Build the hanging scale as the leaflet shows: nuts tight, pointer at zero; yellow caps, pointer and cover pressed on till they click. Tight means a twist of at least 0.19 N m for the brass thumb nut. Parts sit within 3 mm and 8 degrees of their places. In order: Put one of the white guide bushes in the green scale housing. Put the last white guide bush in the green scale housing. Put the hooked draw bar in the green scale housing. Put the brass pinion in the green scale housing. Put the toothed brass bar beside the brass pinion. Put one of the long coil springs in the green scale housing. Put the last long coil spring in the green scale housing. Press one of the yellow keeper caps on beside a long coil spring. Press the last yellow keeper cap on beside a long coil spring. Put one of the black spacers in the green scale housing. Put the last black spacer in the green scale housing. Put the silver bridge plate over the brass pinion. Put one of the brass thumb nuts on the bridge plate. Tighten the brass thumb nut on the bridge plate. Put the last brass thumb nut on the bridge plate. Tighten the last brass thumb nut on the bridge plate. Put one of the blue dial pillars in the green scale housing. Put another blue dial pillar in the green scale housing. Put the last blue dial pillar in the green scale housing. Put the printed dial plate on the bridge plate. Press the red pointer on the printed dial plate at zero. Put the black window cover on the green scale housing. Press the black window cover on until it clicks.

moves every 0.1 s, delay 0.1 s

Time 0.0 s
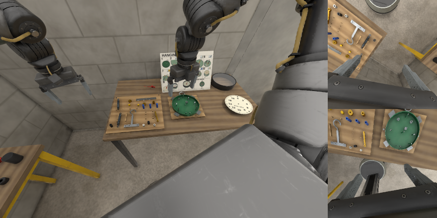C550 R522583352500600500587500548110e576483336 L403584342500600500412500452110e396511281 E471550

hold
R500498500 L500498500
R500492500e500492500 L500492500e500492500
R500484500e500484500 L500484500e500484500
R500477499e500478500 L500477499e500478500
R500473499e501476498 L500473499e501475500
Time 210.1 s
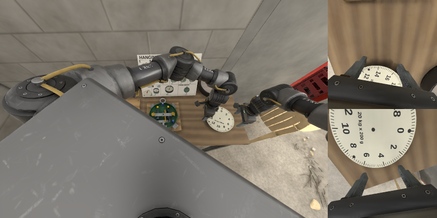C563 R623669320500600500514500599080e625563271 L570667329500600500520500598080e515574343 E534563

L505509497500497500500
R500501500
hold
hold
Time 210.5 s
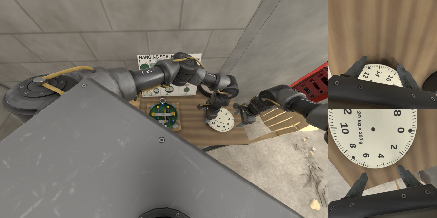C563 R623670320500600500514500599080e624564271 L572670328500600500515500599080e518576338 E534563

hold
hold
R501507501 L503507501
R501513503 L505513501
R500517502 L504517500
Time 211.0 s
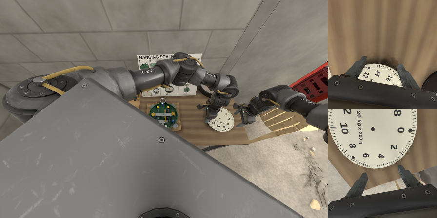C563 R623670321500600500515500599080e624564271 L572671328500600500515500599080e518577338 E534563

R500515501 L502515500
R497510500 L503510500
R495503501 L505504499
R493500501 L506500498
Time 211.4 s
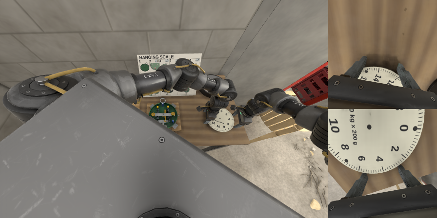C563 R623676321500600500515500599080e621569272 L574676328500600500515500599080e520580333 E534563

R494500500 L506499499
R495500501
hold
hold
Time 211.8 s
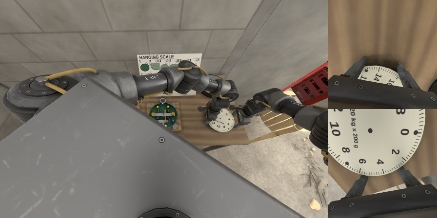C563 R622676321501600500514500599080e621569273 L575677328499600500516500599081e522580331 E534563

R494492501e502491501 L504491499
R494482501 L503482498
R491471501 L500470498
R484466501 L494465498
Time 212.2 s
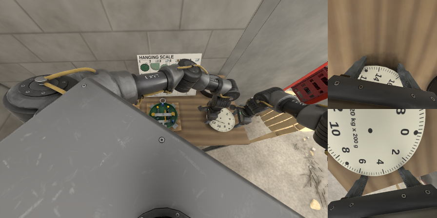C563 R622674321501600500514500599080e622566272 L575674328499600500516500599081e522578332 E534563

R472471500 L482470498e481481531
R459481500 L469480498e475482535
R450491500 L460491497e472483534
R447496500 L457496497e471488530
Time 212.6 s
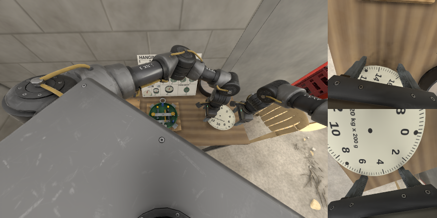C563 R614663321502600500515500599080e624559272 L567663328499600501516499599080e515572344 E534563

R447499499 L457498497e472487527
R449499498 L459498496e473490523
R453499499 L462498496e473495520
R458499499 L468498496e476498516
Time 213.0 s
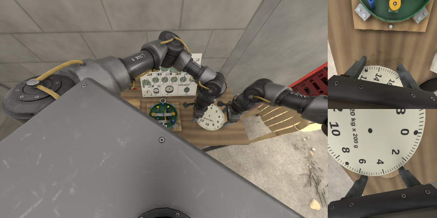C563 R596662320502600500515500599080e620559276 L549663327499600501516499599081e504567355 E534563

R467500500 L477499497
R476499501 L486498498
R485499501 L495499498
R492499501501501502500
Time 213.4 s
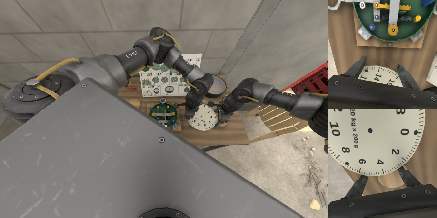C563 R584662319502600499514500599080e615561280 L537663326499600501516500599081e496567360 E534563

hold
R495499501
hold
hold
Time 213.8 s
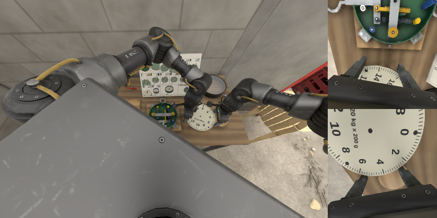C563 R583662320501600500514500599080e615561280 L536663327498600501516500599081e495567360 E534563

L504498499
B500500502
B500500505
B500500508
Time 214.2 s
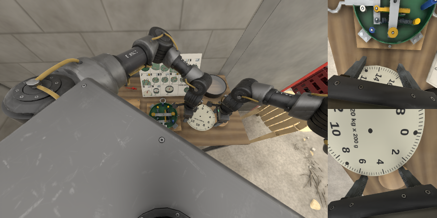C563 R583662319501600500514500599080e615561280 L536663327498600500516500599081e495567360 E534563

B500500510
B500500512
B500500514
B500500516
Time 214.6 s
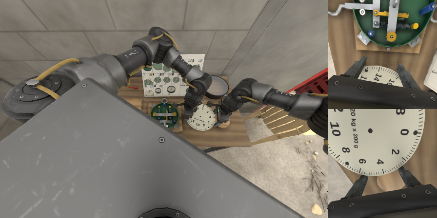C563 R583662319501600500514500599080e615561280 L536663327498600500516500599081e495567360 E534563

B500500516
B500500517
B500500517
B500500517
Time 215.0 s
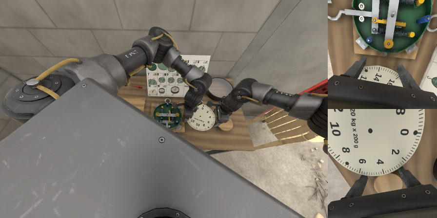C563 R583662320501600500514500599080e615561280 L536663327498600500516500599081e495567360 E534563

B500500516
B500500514
B500500512
B500500510
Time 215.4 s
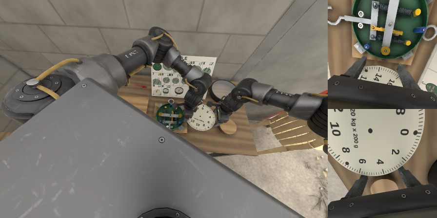C563 R583662319501600500514500599080e615561280 L536663327498600500516500599081e495567360 E534563

B500500508
B500500506
hold
B500500503
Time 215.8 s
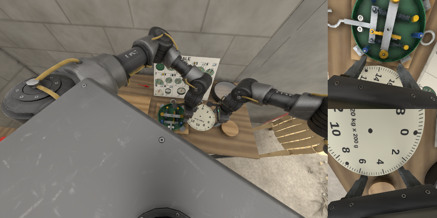C563 R583662319501600500514500599080e615561280 L536663327498600500516500599081e495567360 E534563

B500500506
B500500508
B500500507
hold
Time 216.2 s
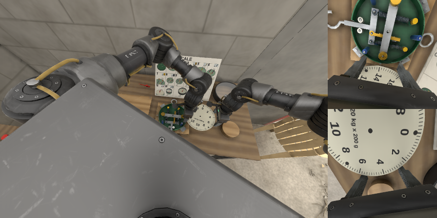C563 R583662320501600500514500599080e615561280 L536663327498600500516500599081e495567360 E534563

hold
hold
R489499502500499501500 L498498498500498498500
R481499505500498501500 L490498498500497498500
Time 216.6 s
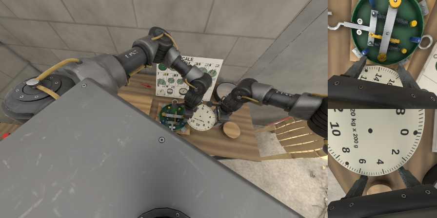C563 R583662320501600500514500599080e615561280 L536663327498600500516500599081e495567360 E534563

R469499508500497501500 L477498499500495499500
R460499510500495502500 L468499499500494499500
R453499512501494502500 L461499499500492498500
R449499513501493501500 L458499499499492498500
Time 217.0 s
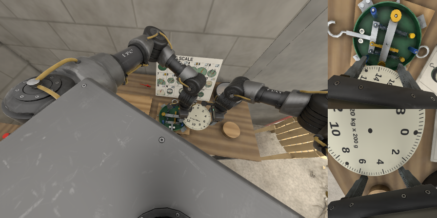C563 R575662322501600499509501600080e609562284 L527663326498600501510499599081e489568363 E534563

R447499513500493501500 L456498499499492499500
R447499513500493501500 L456498499500492499500e465500510
R447499512500493502500 L458499498500491499500e465500509
R451500511501493502500 L462500498500492499500e466502507
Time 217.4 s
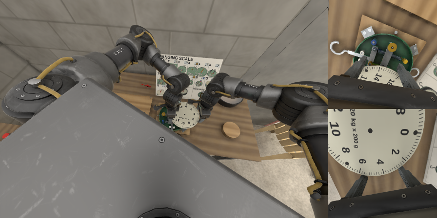C563 R556662327501600499498501600080e594563291 L509663326499600500499500600081e474569368 E534563

R462506508501495502500 L473505499500494499500e472506504
R474510505501497501500 L484510500
R486509502 L496508500500498499500
R492504501
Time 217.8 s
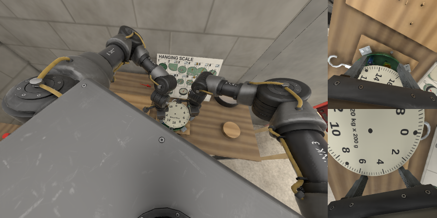C563 R543664330501600500491500600080e582565295 L496665326499600501492499600081e464571370 E534563

R494500500500500502500 L504499500
hold
hold
hold
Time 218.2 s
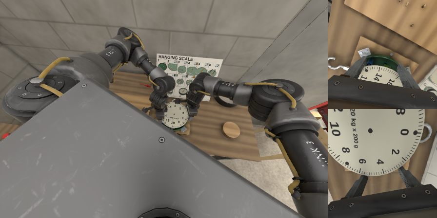C563 R542666331501600500490500599080e580566296 L495666326498600500491499600081e462572370 E534563

hold
hold
R496499499
R495500500 L505500499500499498500
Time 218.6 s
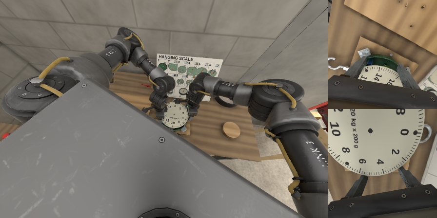C563 R542666331501600500490500599080e580566295 L495666326498600500491499600081e462572370 E534563

R494503503501499501500 L504503500500498498500
R494504504501498501500 L504505500500497498500
R494504502 L504504500
L505502500
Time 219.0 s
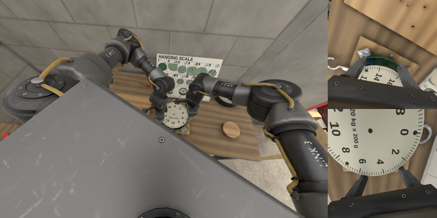C563 R542667332502600501488500599080e579567296 L495667326499600500489500599081e461573369 E534563

R495502499 L505501500
R495502499
R494502500 L504501500
R494502500 L504501500
